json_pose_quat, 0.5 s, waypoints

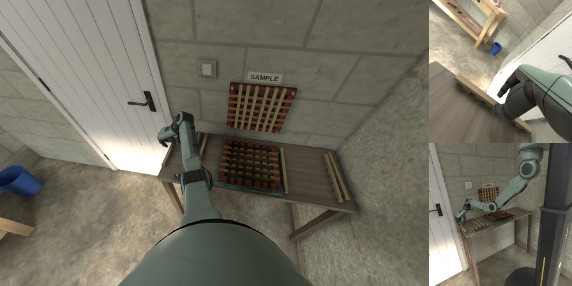R 726 288 51, 9 2 -100, 15 99 4, 9, tips 19 36 149, 21 76 150, 8 52 90, -14 48 80. Base. Head 1 49. Camera 108 2 796, 65 1 -76, 2 -100 0
{"arm": {"position": [0.726, 0.288, 0.051], "rotation": [0.043, 0.078, 0.996, 0.015], "gripper": 0.009, "thumb": [0.019, 0.036, 0.149], "index": [0.021, 0.076, 0.150], "middle": [0.008, 0.052, 0.090], "ring": [-0.014, 0.048, 0.080]}, "base": [0.000, 0.000, 0.000], "head": [0.022, 0.856]}

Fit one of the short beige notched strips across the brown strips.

{"arm": {"position": [0.726, 0.288, 0.028], "rotation": [0.048, 0.078, 0.996, 0.015], "gripper": 0.010, "index": [0.020, 0.076, 0.150], "ring": [-0.014, 0.049, 0.080]}, "head": [0.022, 0.859]}
